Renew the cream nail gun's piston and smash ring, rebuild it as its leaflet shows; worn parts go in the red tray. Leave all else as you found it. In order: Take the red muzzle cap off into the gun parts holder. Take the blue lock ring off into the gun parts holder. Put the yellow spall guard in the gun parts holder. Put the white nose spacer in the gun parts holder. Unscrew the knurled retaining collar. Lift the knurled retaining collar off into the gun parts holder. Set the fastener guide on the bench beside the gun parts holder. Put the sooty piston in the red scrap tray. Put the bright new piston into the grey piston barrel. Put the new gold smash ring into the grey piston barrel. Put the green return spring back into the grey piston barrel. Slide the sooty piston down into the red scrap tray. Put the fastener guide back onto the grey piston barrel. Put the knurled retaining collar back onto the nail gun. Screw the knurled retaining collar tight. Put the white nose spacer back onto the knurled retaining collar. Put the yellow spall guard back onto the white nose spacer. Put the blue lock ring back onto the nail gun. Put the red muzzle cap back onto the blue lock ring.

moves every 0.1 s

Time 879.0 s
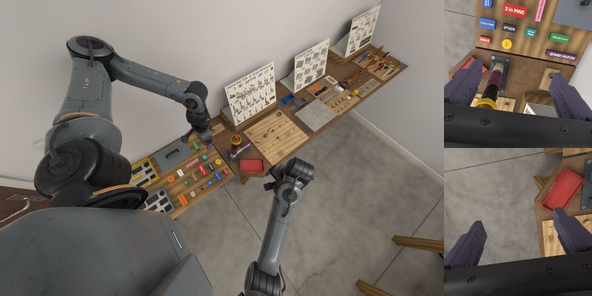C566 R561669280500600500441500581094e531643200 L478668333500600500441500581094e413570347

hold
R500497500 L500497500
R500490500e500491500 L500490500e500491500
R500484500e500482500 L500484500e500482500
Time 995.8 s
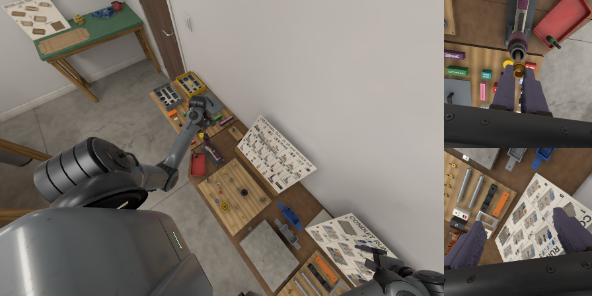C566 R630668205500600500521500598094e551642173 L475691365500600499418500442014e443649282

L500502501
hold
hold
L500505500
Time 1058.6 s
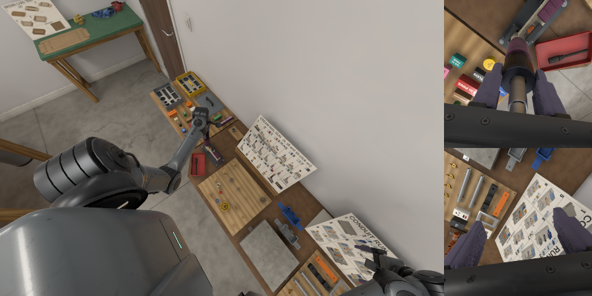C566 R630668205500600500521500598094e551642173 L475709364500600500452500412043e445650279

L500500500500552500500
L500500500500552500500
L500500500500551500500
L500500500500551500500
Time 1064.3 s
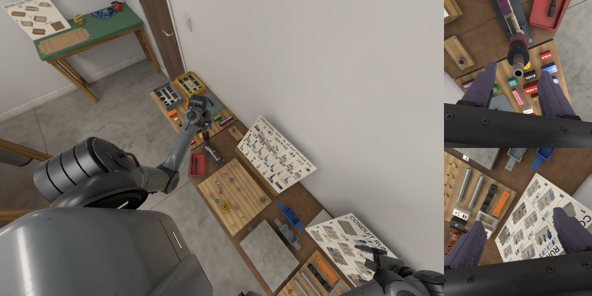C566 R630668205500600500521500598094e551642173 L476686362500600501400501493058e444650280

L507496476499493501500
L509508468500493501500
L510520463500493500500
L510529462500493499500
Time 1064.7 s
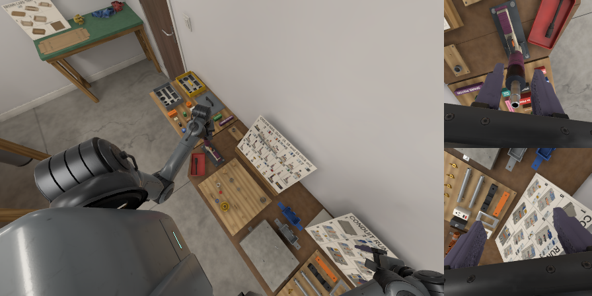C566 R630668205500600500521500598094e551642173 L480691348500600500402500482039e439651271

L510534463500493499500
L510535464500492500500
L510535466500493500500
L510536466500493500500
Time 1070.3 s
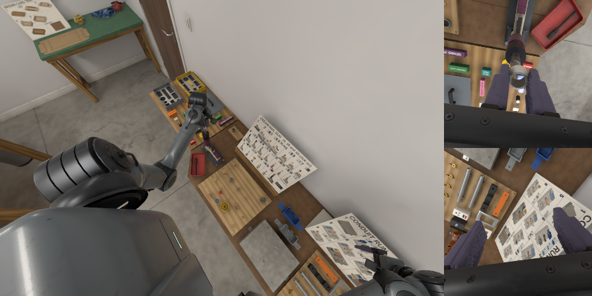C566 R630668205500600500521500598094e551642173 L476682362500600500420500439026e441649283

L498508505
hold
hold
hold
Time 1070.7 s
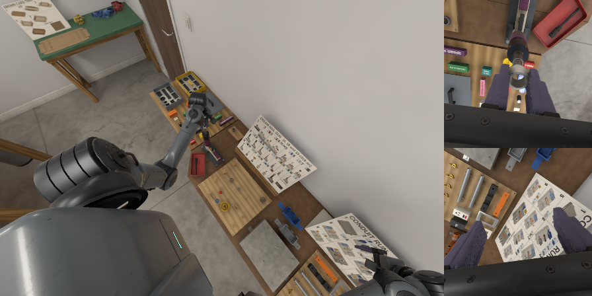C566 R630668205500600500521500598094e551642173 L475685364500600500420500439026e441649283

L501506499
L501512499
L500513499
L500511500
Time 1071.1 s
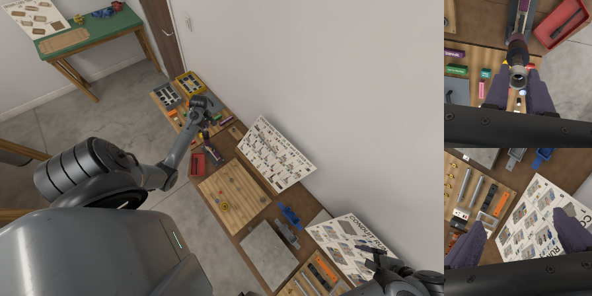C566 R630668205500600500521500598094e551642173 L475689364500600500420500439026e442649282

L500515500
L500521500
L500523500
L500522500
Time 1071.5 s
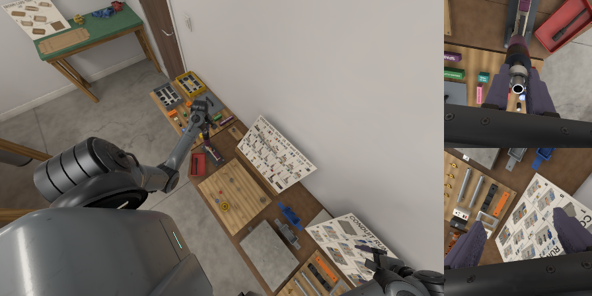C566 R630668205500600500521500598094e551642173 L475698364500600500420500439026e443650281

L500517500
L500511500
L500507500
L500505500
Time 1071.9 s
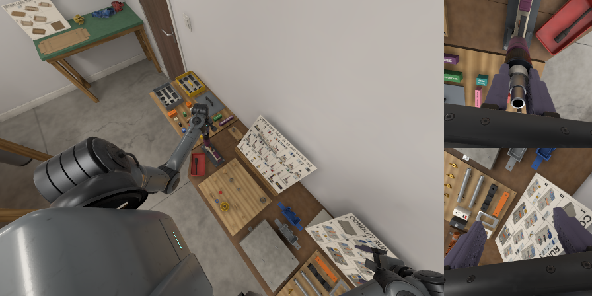C566 R630668205500600500521500598094e551642173 L475703364500600500420500439026e444650280

hold
hold
L500502500500500500517
hold
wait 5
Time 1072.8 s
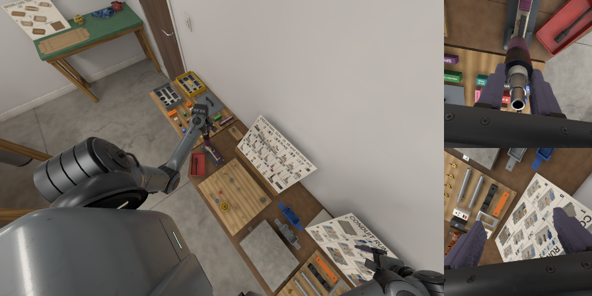C566 R630668205500600500521500598094e551642173 L475703364500600500420500439035e444650280

hold
hold
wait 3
L500494500
L500487500
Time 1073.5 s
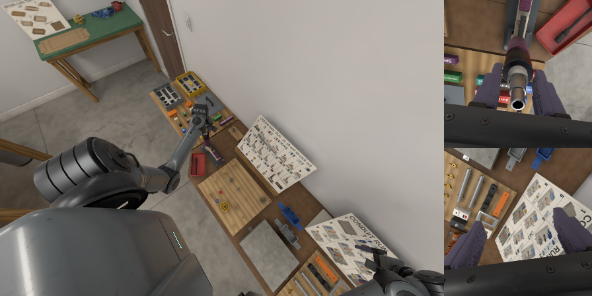C566 R630668205500600500521500598094e551642173 L475703364500600500420500439043e444650280

L500479500
L500474500
L500472501
L500473499500500500525
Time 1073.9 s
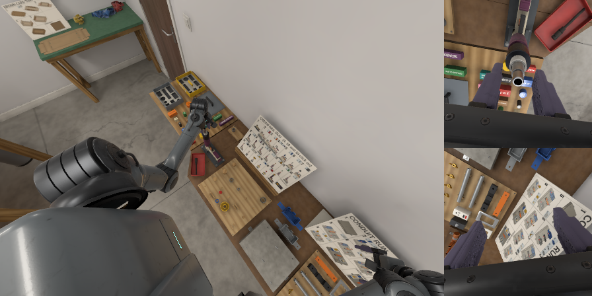C566 R630668205500600500521500598094e551642173 L475692364500600500420500439043e442649282

L502478493
L504485484
L508496473
L511507463
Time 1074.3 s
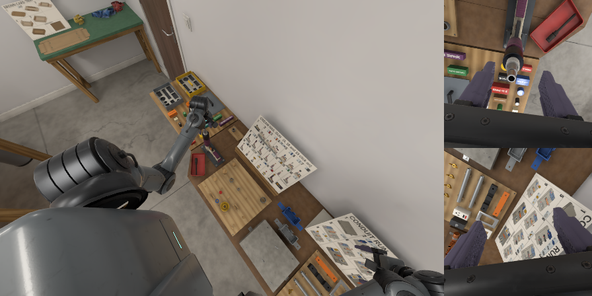C566 R630668205500600500521500598094e551642173 L477685359500600501420500439062e439650278

L512517457
L513523456
L513527456
L512528457
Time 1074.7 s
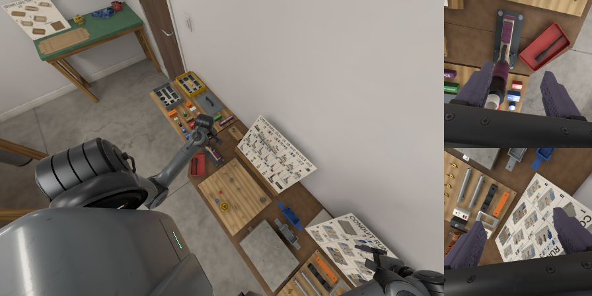C566 R630668205500600500521500598094e551642173 L483695338500600500421500439068e432651265

L512528458
L512528458
L512528457
L513528457
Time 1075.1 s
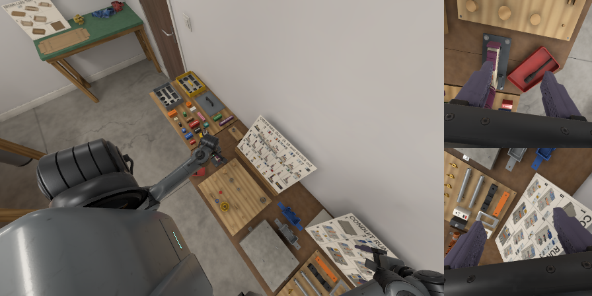C566 R630668205500600500521500598094e551642173 L488707319500600500420500439068e426649255

L513528458
L512528458
L512528457
L513528457
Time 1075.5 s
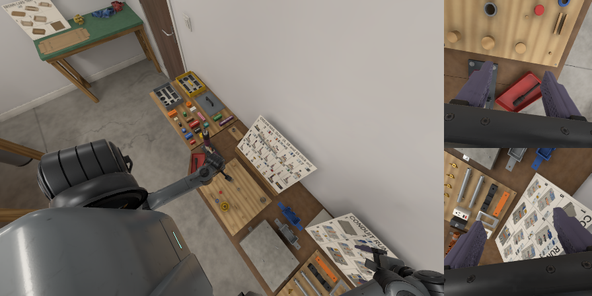C566 R630668205500600500521500598094e551642173 L494720300500600500421500439068e422648251

L513528457
L512528458
L512528458
L512527458e508500492
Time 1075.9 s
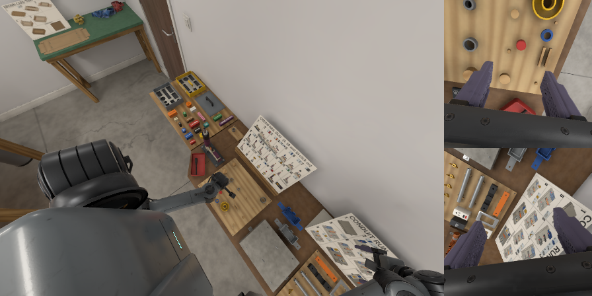C566 R630668205500600500521500598094e551642173 L499733281500600500421500439068e424647247

L513528458e511500491
L512529459e516500489
L511529463e518499489
L509528471
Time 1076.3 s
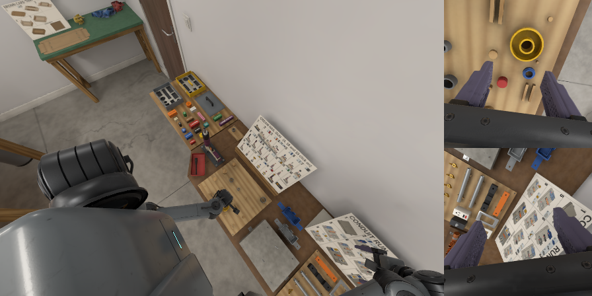C566 R630668205500600500521500598094e551642173 L504746263500600500421500439068e430647243

L505521482
L502514492
L500507498
hold
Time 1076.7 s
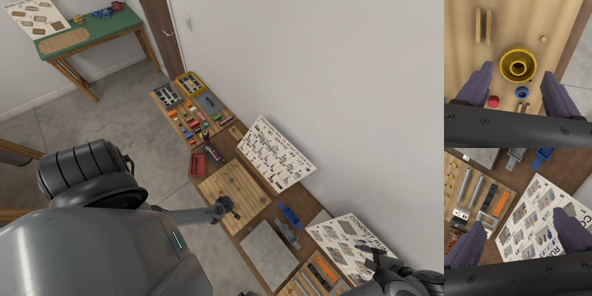C566 R630668205500600500521500598094e551642173 L506753259500600500420500439068e435647241

hold
hold
L500508500
L500516500
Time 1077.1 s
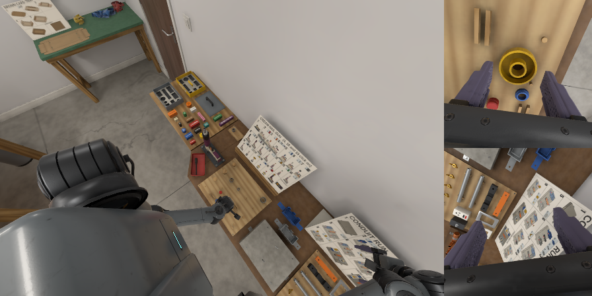C566 R630668205500600500521500598094e551642173 L506755258500600500421500439068e436647241

L500517500e507503507
L500515500500500500479e504504511
L499511501e503502508
L500507500
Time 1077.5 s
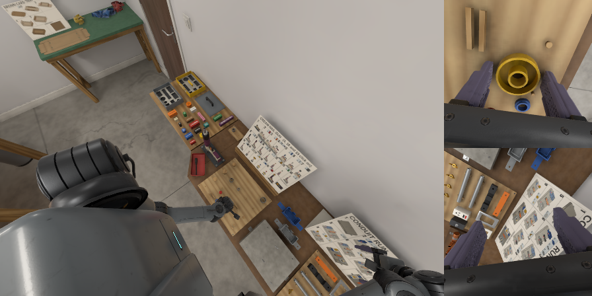C566 R630668205500600500521500598094e551642173 L506761258500600500421500439067e438648245

hold
hold
hold
hold
hold
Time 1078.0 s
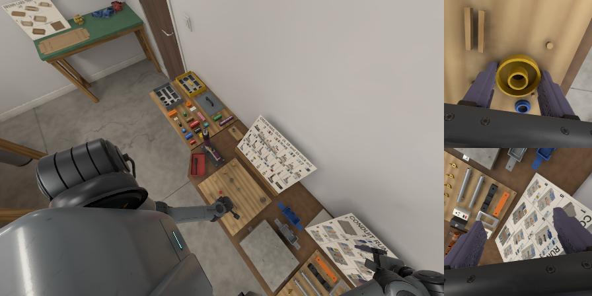C566 R630668205500600500521500598094e551642173 L506761259500600500421500439057e439648245

L500494500
L500488500
L500482500
L499476502
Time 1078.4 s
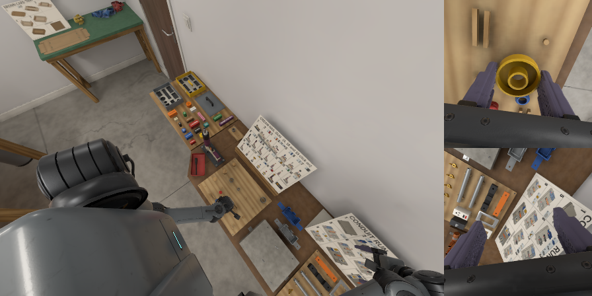C566 R630668205500600500521500598094e551642173 L506755259500600500421500439057e436648244

L497470510
L494467520
L491467532
L488467540
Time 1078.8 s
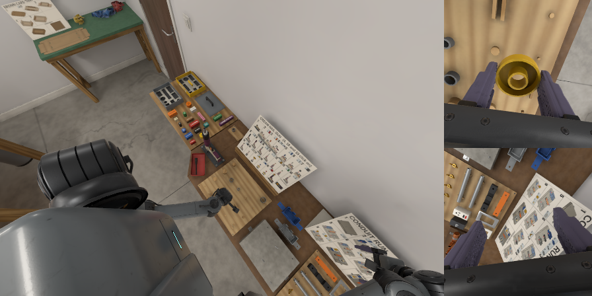C566 R630668205500600500521500598094e551642173 L504742267500600500421500439057e427647245

L487468545
L487469546
L487470546
L487470546
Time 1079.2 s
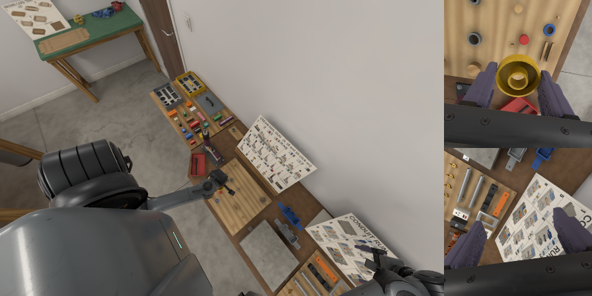C566 R630668205500600500521500598094e551642173 L497726289500600500421500439057e421647249

L487470545
L487469545
L487469545
L488469545
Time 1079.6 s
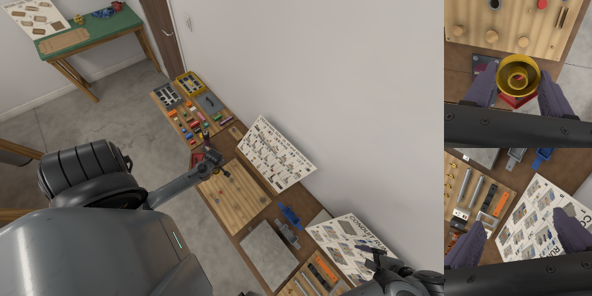C566 R630668205500600500521500598094e551642173 L491713309500600500421500439057e422648251

L488470545
L487470545
L487469545e517505516
L487469545e518504520
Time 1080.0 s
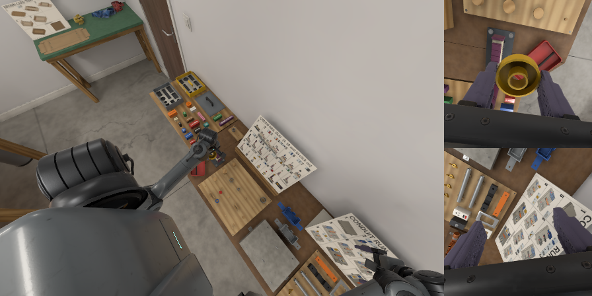C566 R630668205500600500521500598094e551642173 L486699329500600500420500439057e429650257

L487470545
L487470545
L487471546
L487474546
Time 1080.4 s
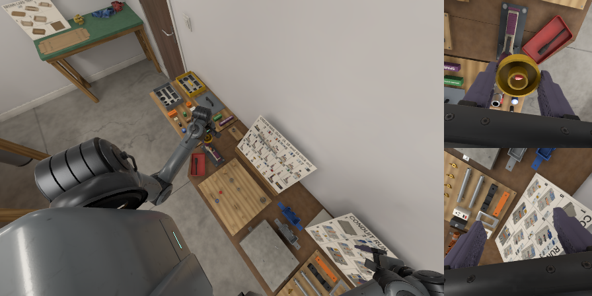C566 R630668205500600500521500598094e551642173 L481687347500600500421500439057e437651270

L487483544
L488493540
L492503527
L496509514
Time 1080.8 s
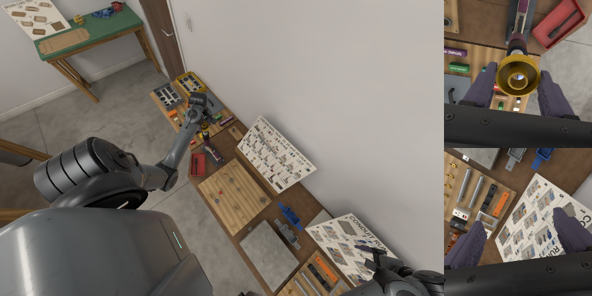C566 R630668205500600500521500598094e551642173 L476684364500600500421500439057e442649282

L499508504
L500503501
hold
L500500500
L500501500
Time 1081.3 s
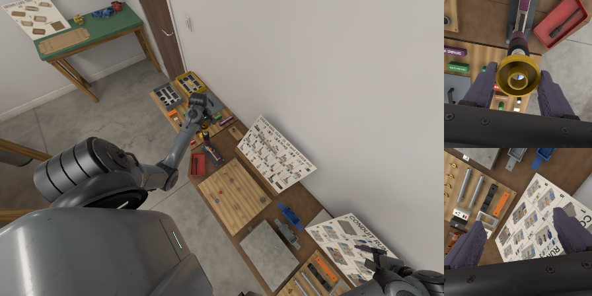C566 R630668205500600500521500598094e551642173 L475686364500600500421500439057e442649282

L500506500
L500511500
L500512499
L500511500
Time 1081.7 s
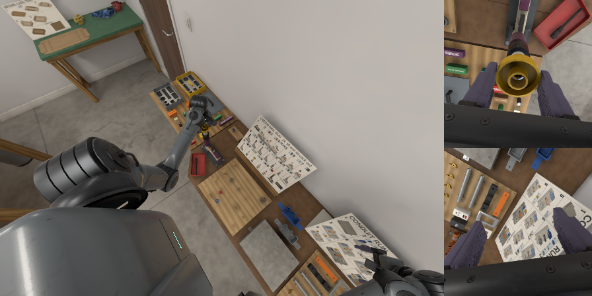C566 R630668205500600500521500598094e551642173 L475690364500600500421500439057e443649282

L500515500
L500519500
L500517499
L500512500
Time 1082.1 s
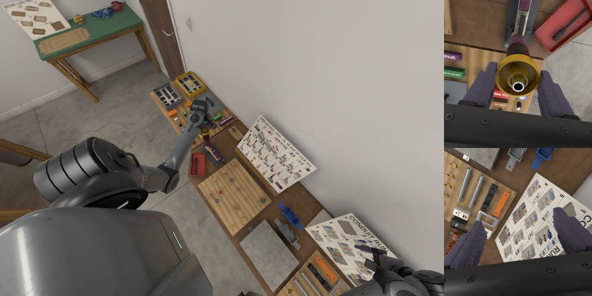C566 R630668205500600500521500598094e551642173 L475697364500600500421500439057e444650280

L500508501
L500505500
L500502500
hold
hold
L500502500500500500515
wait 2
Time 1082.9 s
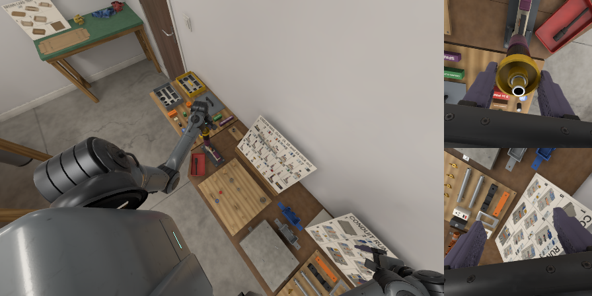C566 R630668205500600500521500598094e551642173 L475699364500600500421500439057e444650280

hold
hold
hold
L500499500
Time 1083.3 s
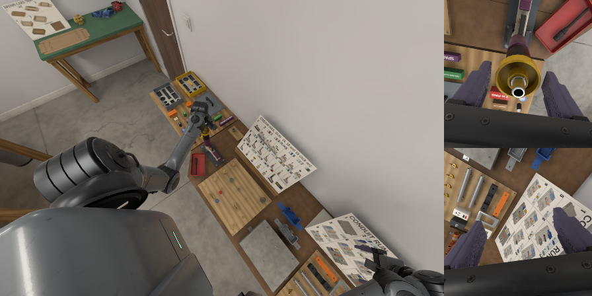C566 R630668205500600500521500598094e551642173 L475699365500600500421500439072e444650280

hold
hold
hold
L500492500
L500484500
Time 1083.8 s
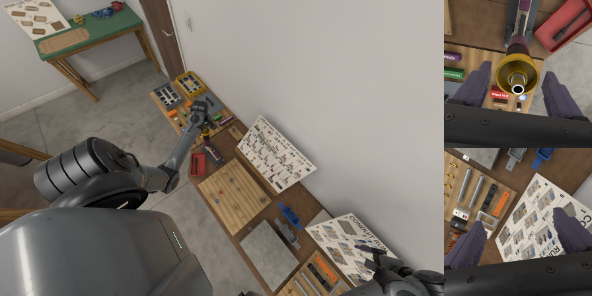C566 R630668205500600500521500598094e551642173 L475697364500600500421500439072e444650280

L500476500
L500472499500500500466
L501475493
L503484483
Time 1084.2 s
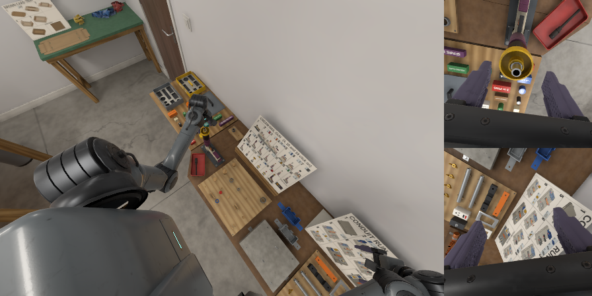C566 R630668205500600500521500598094e551642173 L476686362500600501421500439071e442650281

L505497471
L508509461
L508519457
L508526455
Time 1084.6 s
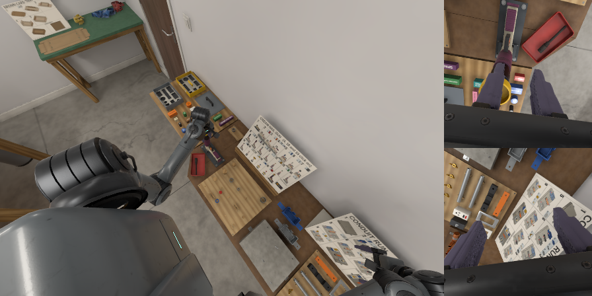C566 R630668205500600500521500598094e551642173 L479691345500600500421500439038e436651269

L508530456
L508531457
L508531457
L508531457
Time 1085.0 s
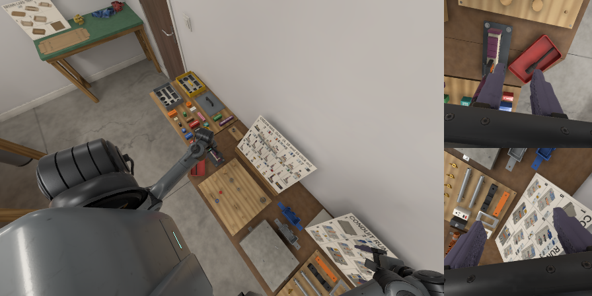C566 R630668205500600500521500598094e551642173 L482703328500600500421500439038e429650256

L508531457
L508531458
L508531458
L508531457
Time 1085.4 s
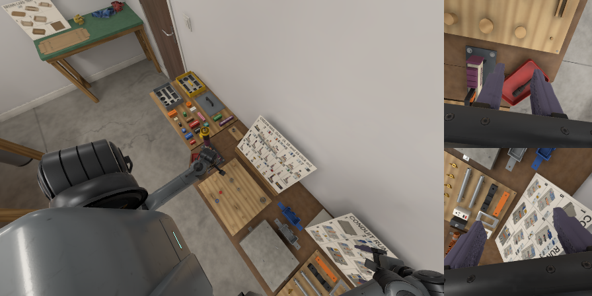C566 R630668205500600500521500598094e551642173 L486719307500600500421500439038e422647247

L508531457
L508531457
L508531457e496497492
L509531457e499498493
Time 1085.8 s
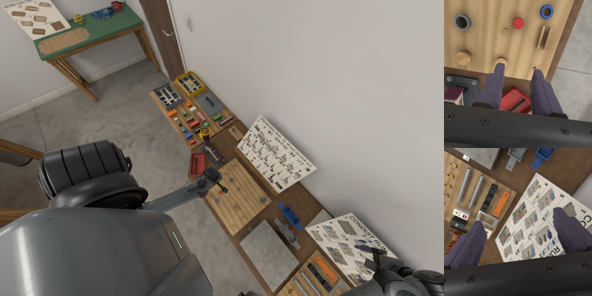C566 R630668205500600500521500598094e551642173 L489731290500600500421500439038e419645243

L508531458e504499492
L508531458e508499490
L507531463e512500491
L506530471e514501493
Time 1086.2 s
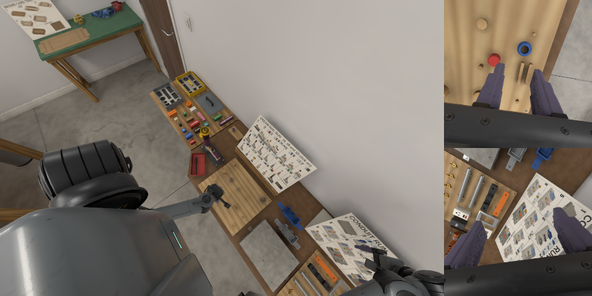C566 R630668205500600500521500598094e551642173 L493747271500600500421500439038e423645240

L504523482
L502515491
L500507497
L500502500
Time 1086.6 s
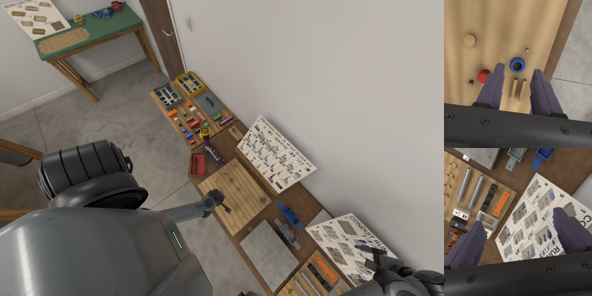C566 R630668205500600500521500598094e551642173 L494753267500600500421500439038e427645239

hold
hold
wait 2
L500509501
L500517501
